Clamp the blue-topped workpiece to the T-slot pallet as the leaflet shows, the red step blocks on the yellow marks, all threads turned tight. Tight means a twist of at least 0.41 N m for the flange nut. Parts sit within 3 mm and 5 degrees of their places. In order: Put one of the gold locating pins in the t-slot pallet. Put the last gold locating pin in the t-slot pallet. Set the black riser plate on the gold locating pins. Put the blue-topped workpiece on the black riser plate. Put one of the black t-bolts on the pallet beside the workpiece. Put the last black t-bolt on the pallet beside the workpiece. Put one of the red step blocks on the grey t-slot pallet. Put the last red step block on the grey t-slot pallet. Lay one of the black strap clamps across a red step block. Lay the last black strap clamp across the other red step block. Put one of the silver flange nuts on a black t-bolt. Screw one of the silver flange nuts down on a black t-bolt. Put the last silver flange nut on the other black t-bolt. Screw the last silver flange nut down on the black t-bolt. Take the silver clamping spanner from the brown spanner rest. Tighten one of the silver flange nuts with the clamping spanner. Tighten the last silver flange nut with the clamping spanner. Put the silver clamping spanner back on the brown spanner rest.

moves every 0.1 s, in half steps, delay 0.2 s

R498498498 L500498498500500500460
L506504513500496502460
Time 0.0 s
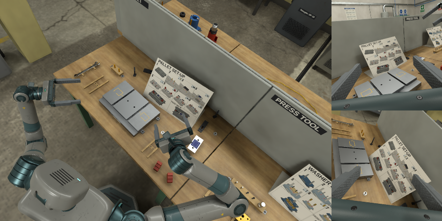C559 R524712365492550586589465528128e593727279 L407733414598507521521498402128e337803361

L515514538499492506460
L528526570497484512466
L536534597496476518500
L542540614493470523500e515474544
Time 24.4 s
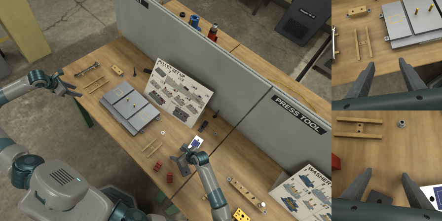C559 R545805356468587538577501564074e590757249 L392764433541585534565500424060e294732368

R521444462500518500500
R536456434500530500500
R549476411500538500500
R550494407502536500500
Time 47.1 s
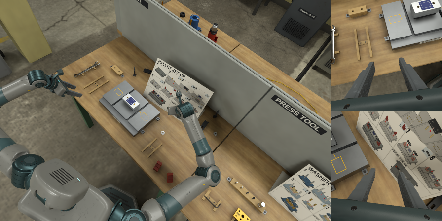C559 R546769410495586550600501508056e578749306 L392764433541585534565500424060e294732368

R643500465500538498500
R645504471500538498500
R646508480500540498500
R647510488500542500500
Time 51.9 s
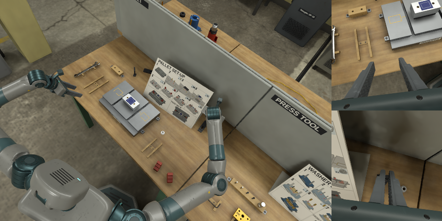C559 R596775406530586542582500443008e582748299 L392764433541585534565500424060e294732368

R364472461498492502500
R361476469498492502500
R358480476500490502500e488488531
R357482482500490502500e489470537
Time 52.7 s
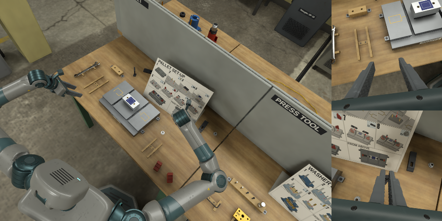C559 R546768397525586544587500452008e580742305 L392764433541585534565500424060e294732368

R357498501500490502500e459442574
R357500503500490502500e455438575
R357504503500490502500e444454580
R358504505500490502500e431456584
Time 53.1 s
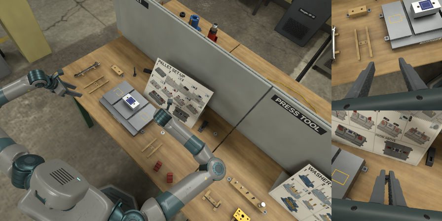C559 R522768398522586545590500456008e574732317 L392764433541585534565500424060e294733368

R358508507500490500500e427462584
R360510509500490500500e417474585
R360514511500490500500e409486584
R361518513500490502500e408476577
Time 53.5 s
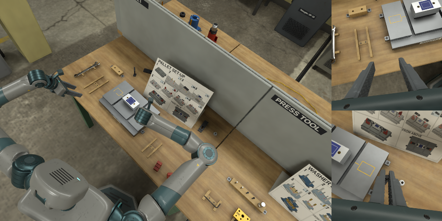C559 R501769399520586546592500461008e562725331 L392764433541585534565500424060e294733368

R363524513500490502500e405476571
R368528512500488502500
R382532510500490500500
R402534508502490500500
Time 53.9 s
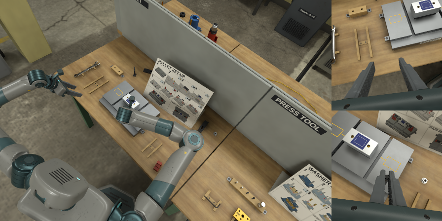C559 R477773402517587547594500466008e546722344 L391764433541585534565500424060e294733368

R433536506
R458534501502494502500
R480534500
R492534497
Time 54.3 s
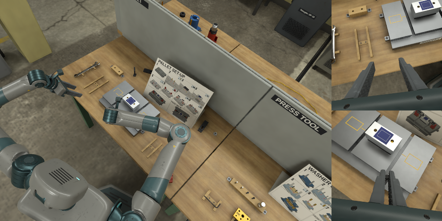C559 R463780404515586548596500471008e535726350 L391764433541585534565500424060e294733369

R498524498
hold
hold
hold
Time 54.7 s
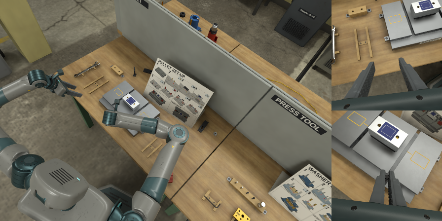C559 R462784404514586548596500471008e535729350 L392764433541585534565500424060e294733368

R506498501
R510500503498502500500
R513500508
R513500508
R513500510
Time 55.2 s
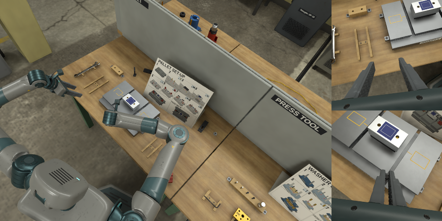C559 R463784404514587548596500471008e535729350 L391764433541585534565500424060e294733368

R513500510
hold
hold
hold
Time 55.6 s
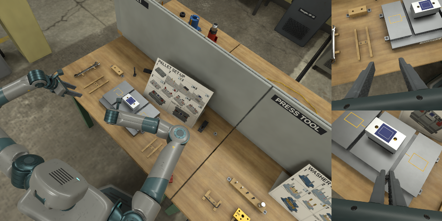C559 R465784406515587547596500470008e536729349 L392764433541585534565500424060e294733368

hold
R517500512
R531500526
R543500540
R547500544
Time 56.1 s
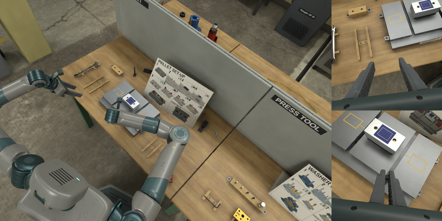C559 R467784408515587547596500470008e537729349 L391764433541585534565500424060e294733368

R547498544
R547498544
R547498544
R547498544
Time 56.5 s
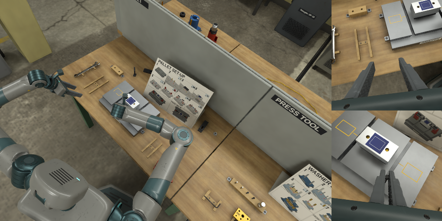C559 R473784415515587547596500470008e541729347 L392764433541585534565500424060e294733368

R545498542
R540498537e509496495
R527498524e506492497
Re504494500 Le504500502
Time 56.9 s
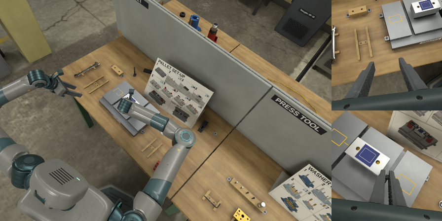C559 R482784424515587547596500470008e543729345 L392764433541585534565500424060e294733368

hold
hold
hold
hold
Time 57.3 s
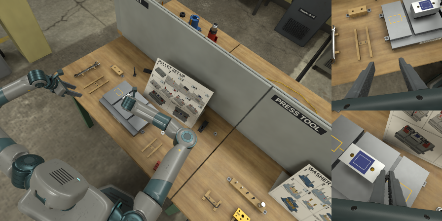C559 R483784425514587547596500470008e544728345 L392764433541585534565500424060e294732368

hold
R499498496
hold
hold
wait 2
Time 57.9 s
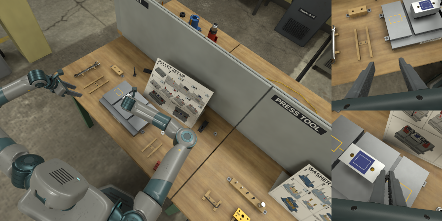C559 R483784425515587547596500470008e544728345 L392764433541585534565500424060e294732368

R500498498500500500510
hold
hold
hold
R500486496 L513498508500498500496
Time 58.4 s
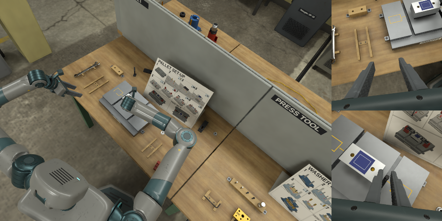C559 R483785425515587547595500470018e544728345 L392764433541585534565500424060e294732368

R500464496 L535502528500496500500
R507440493502498500540 L560504554500492500500
R516430488502496500540 L581506576502488500500
R536432470500494500540 L596508588502484500500
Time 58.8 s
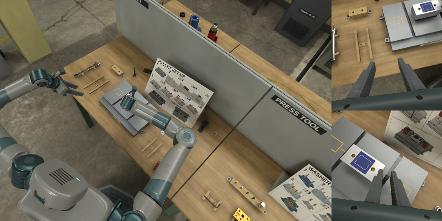C559 R483780425515587548596500471020e544725345 L396765437540585535566499425056e300737374

R563438447500492500500 L603508593504482500500
R586448426500490500500 L605506596504480499500
R599460415502488500500 L605506596504478499500
R604468412502488500500 L603506595504476499500
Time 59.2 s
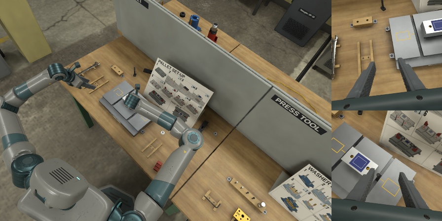C559 R494769416513586549597500476060e554719338 L414767455537584540574499433056e320746390

R604474412500490500500e599490397 L601510595504476499500
R604478412500490500500 L601510597504476499500
R604480412500492500500 L601510597506476499500
R604484410500492500500 L601512597506476499500
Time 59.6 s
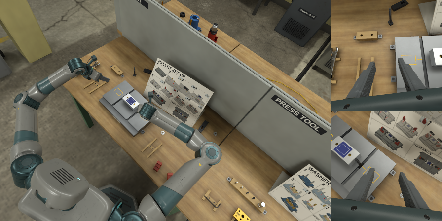C559 R509765404510586551598500481060e572718321 L430769470532584544581499442056e342749401

R606486408500492500500 L601514597506476499500
R606488410500490500500 L601514597506476499500
R606488410500490500500e562502356 L599516597506474499500
R606490410500492500500 L599520595506476499500
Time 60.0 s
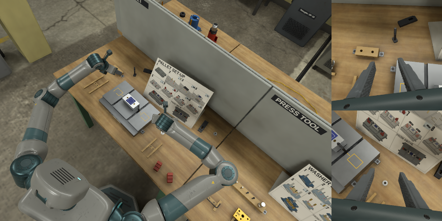C559 R527762389507585552599500486060e585719299 L447771487527583549588499453056e365747407

R604492410500492500500 L597524595506476499500
R604494410500492500500 L586526585506480499500
R604498412500492500500 L570524571506482499500
R604498412500492500500 L546518548
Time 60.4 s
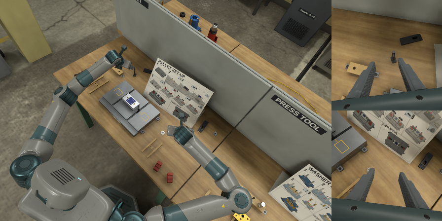C559 R548761372504585552600500492060e594719273 L466776504520582554594500467056e391742409

R602500412500492500500 L523508527504494500500
R602504412500492500500
R599508413500492498500
R590512422500494498500
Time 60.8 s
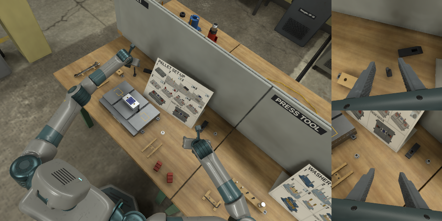C559 R565762357501585553600501497060e595721247 L470778509517581556595500470056e404738407

R575516435500494500500
R552512454
R527506475
hold
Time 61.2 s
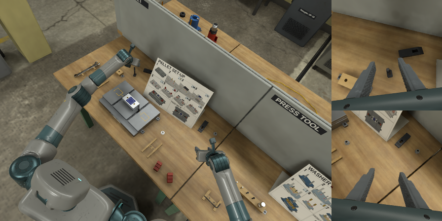C559 R577764348499585553600501500060e593722229 L470778509517581556595500470056e404738407

R498498498500500498500
hold
hold
R498498498
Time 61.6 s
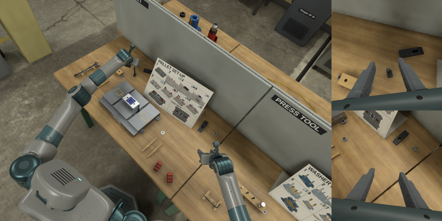C559 R579764346500585553600500501060e593722228 L470778509517581556595500470056e404738407

hold
R496498500 L494498497
R496498501 L492498497
hold
hold
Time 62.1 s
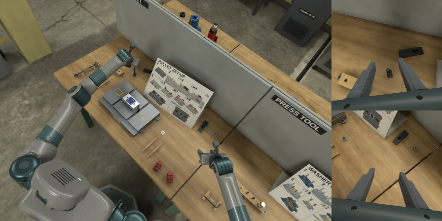C559 R579765346500585553600500500060e593722228 L470778509517581556595500470056e403738407

hold
hold
L498514498500500498472
L500530500
R496498500 L500544500
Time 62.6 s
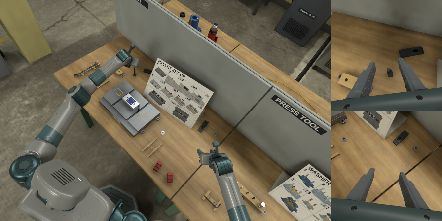C559 R579765347500585553600500501060e593722228 L470778509517581556595500470056e403738407

L500546500
L498546498
L497542496500500500500
L497526496
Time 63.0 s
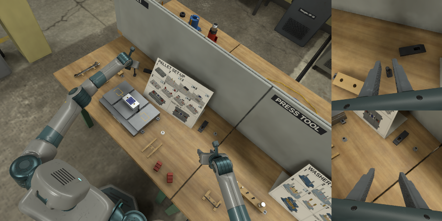C559 R578765347500585553600500501060e593722228 L470787509518581556595500470028e403742406

hold
L498502498
L498500498500500500472
hold
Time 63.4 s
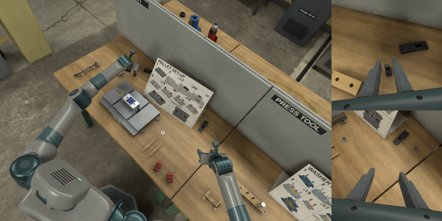C559 R578765347500585553600500501060e593722228 L470790509518581556595500470028e403744406

hold
L496498498
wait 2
L495472493500502500500
L492448485500506500500
L483430462500512500500
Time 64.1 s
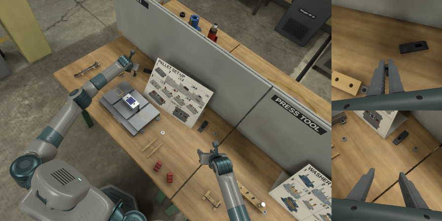C559 R578765347500585553600500500060e593722228 L470790509517581556595500470008e403744406

L470430436500516500500
L459440410500518500500
L451448393498520498500
L448458383498522500500
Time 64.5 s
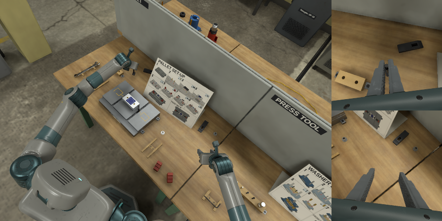C559 R578765347500585553600500501060e593722228 L468780503521581555593501464008e390745408

L447466377496522500500
L447472375498522500500
L445478374498520500500
L443484374498522500500
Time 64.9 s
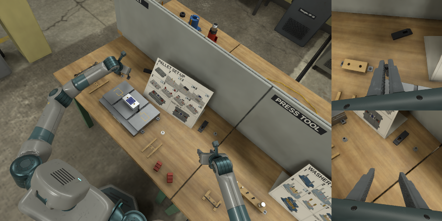C559 R578765347500585553600500501060e593722228 L458772481529580552588500452008e369749407

L443488372498522502500
L443492372498522502500
L443496372498522502500
L443506372496522500500
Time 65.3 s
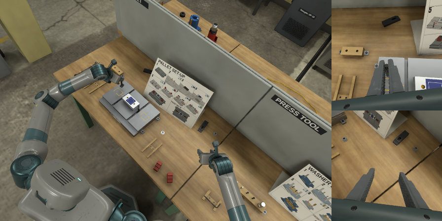C559 R578765347500585553600500501060e593722228 L449770460535580549581501441008e352751403

L445512374496522500500
L450526383498522500500
L456538396498522500500
L467546423498518500500
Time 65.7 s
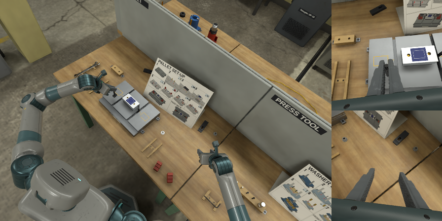C559 R578765347500585553600500501060e593722228 L440772439540580544573500432008e337753397

L480548453498514500500
L491544479
L497540492
L499530496
